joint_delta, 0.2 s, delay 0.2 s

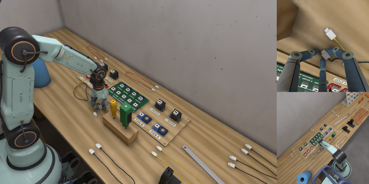R joints 6 2 123 2 43 -98, 350 -36 875, 0 0 -100, -3 100 0, 30, tips 0 -23 146, 20 11 146, -20 11 146. Torso joints 153. Base. Camera -56 -659 1679, 55 47 -69, 68 -73 4

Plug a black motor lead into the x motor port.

R501482489499529500501t500500500i500500500m500500500 B500500500
